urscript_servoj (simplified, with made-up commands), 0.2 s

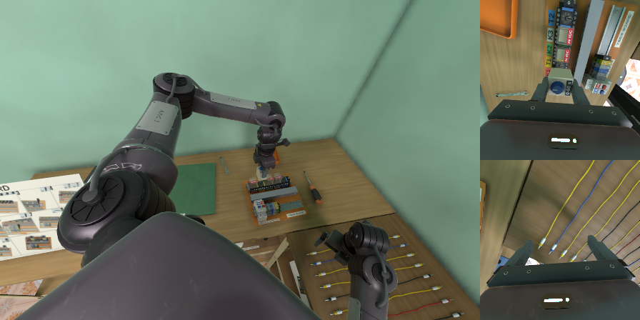R joints 0 -3 -15 103 -11 -104 26, 432 -103 59, 0 0 -100, 0 -100 0, 110. L joints 96 49 -113 91 -72 4 -81, 506 284 145, 0 0 -100, -54 -84 0, 43. Torso joints 804. Base. Head 43 48. Camera 114 55 713, 49 46 -75, 68 -73 0
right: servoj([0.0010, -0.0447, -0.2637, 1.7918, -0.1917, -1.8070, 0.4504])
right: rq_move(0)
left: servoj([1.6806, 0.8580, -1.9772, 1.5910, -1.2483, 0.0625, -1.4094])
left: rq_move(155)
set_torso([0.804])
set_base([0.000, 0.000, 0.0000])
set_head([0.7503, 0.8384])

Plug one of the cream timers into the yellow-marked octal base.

left: servoj([1.6692, 0.8496, -1.9810, 1.5785, -1.2293, 0.0610, -1.4457])
left: rq_move(177)
